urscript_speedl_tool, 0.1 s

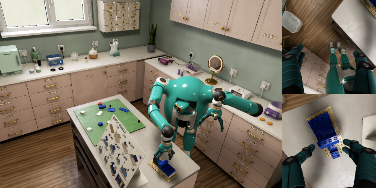R 199 1017 919, 0 100 0, -94 0 -34, 73, tips 0 -46 145, 12 44 147, -12 44 146. L 508 840 1061, 0 100 0, -96 0 28, 126, tips 0 75 145, 12 -74 147, -12 -74 147. Base. Camera 1105, 3 50 86, 100 -5 0

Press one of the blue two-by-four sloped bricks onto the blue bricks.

speedl(in_tool([0.000, 0.000, 0.000, 0.00, 0.00, 0.00]), a=5) # right
rq_move(108) # right
set_thumb([0.000, 0.000, 0.000]) # right
set_index([0.000, 0.000, 0.000]) # right
set_middle([0.000, 0.000, 0.000]) # right
speedl(in_tool([0.000, 0.000, 0.000, 0.00, 0.00, 0.00]), a=5) # left
rq_move(0) # left
set_thumb([0.000, 0.000, 0.000]) # left
set_index([0.000, 0.000, 0.000]) # left
set_middle([0.000, 0.000, 0.000]) # left
set_base([0.000, 0.000, 0.00])
